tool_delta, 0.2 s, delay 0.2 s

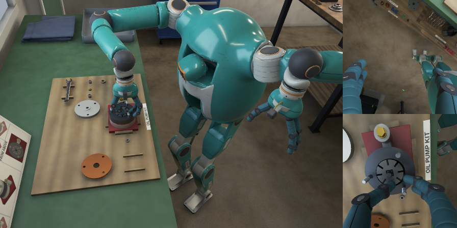R -121 734 756, -1 100 0, 100 1 9, 23, tips 0 -17 145, 12 15 147, -12 31 147. L 331 557 521, -1 100 -1, -65 0 76, 126, tips 0 75 145, 12 -74 147, -12 -74 147. Base. Camera 822, 5 69 72, 100 -7 0

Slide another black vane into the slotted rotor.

R500500491500500500497t500501500i500498500m500500500 B500500500
